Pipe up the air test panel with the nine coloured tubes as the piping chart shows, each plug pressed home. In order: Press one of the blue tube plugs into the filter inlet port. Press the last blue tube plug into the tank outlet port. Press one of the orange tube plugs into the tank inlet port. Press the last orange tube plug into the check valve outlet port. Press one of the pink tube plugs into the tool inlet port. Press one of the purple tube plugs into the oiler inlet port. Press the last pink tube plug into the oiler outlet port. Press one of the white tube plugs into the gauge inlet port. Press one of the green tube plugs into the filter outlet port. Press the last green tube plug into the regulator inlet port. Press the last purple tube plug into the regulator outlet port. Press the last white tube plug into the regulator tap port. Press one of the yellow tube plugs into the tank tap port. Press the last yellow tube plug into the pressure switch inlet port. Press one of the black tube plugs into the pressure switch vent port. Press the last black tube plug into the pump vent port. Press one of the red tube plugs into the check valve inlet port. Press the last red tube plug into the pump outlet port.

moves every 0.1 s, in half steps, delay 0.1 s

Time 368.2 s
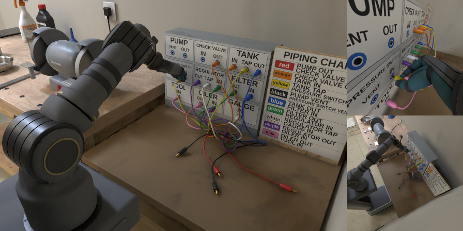C530 R503599482534579551583500445003t517527604i514547606m506537553e472543396

R505498508500504500500
R509498514500508500500
R510498515500512500500t502518493i503480491
R508500516500514500500
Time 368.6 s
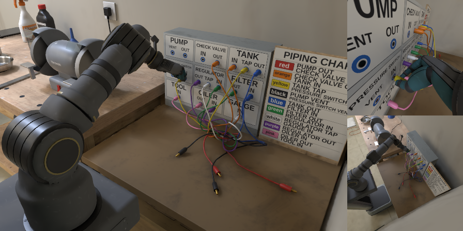C530 R504599483536579550581500441003t516528604i514548606m506537553e471546398

R510500515500514500500
R511500517502510499500
R511500517502506499500
hold
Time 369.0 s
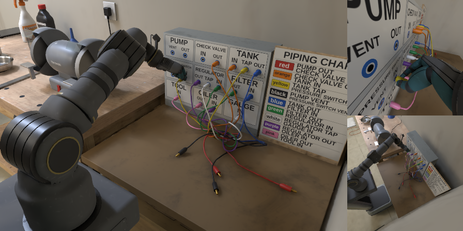C530 R505599485539579547577500436002t513529604i514549606m506537553e468550401

R509502511t502517494i504478490
hold
hold
hold
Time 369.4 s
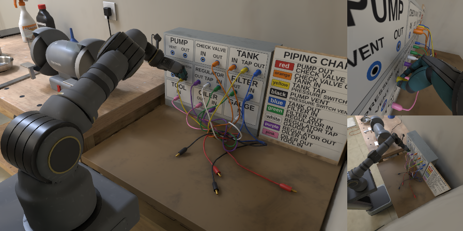C530 R505599485540579547576500435002t511529604i513549606m506537553e467550402

Rt503513495i503483493
Rt501504499i501494498
Rt500499500i500501500
Rt500498500i500501500
Rt501498500i500501500
Rt501497500i500501499
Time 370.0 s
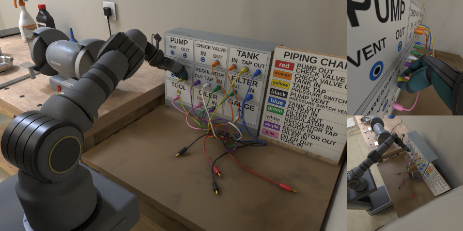C530 R506599486539579547577500436005t511527604i513552606m506537553e467551402

Rt501494500i500506499m500500501
Rt501492501i500510499m500498503
Rt501494501m500499506
Ri500504500
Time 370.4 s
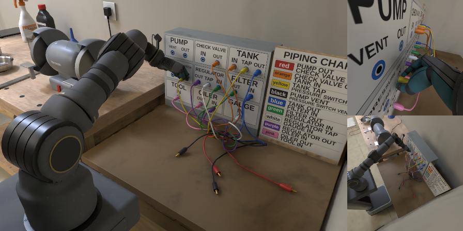C530 R505599486539579547577500436014t512521604i513558605m506536555e467551402

R502498499m500500505
R498490497t501498500i500499500m500500504
R494480490i500499500
R484464479t501499500
